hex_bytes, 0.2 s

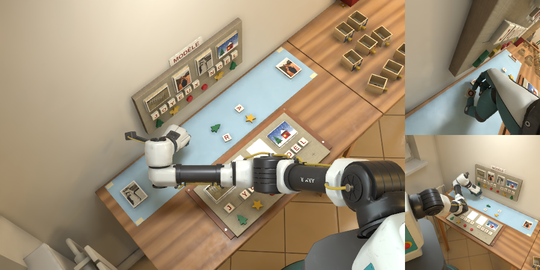R -206 1270 647, -13 99 6, 41 0 91, 10, tips 18 29 107, 18 63 108, 6 43 64, -10 42 57, -21 41 52. Base. Camera 1298, -7 88 47, 100 8 0

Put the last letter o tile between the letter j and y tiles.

6BE78972182B8076B6FFF80080080080080080080081A7FA7F480B7FB800800800800800800
